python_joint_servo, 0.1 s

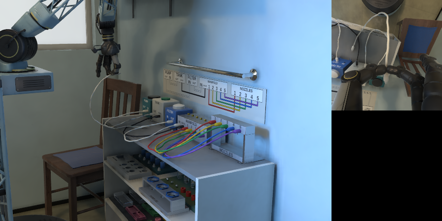R joints 39 47 77 125 117 -57 158, 563 171 251, 9 -1 -100, -12 99 -2, 0, tips 0 -12 159, 30 95 176, 0 8 161, -30 94 176. Torso joints 537. Camera -269 -1702 491, 52 83 -21, 85 -53 0
arm.servo_j([0.674, 0.826, 1.345, 2.184, 2.035, -1.001, 2.761])
arm.gripper.move(0.000)
arm.move_thumb(0.000, -0.012, 0.159)
arm.move_index(0.030, 0.095, 0.176)
arm.move_middle(0.000, 0.008, 0.161)
arm.move_ring(-0.030, 0.094, 0.176)
torso.move(0.537)

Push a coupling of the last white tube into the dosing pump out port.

arm.servo_j([0.586, 0.914, 1.246, 2.112, 1.991, -1.001, 2.764])
arm.move_thumb(0.000, 0.008, 0.144)
arm.move_middle(0.000, -0.022, 0.137)
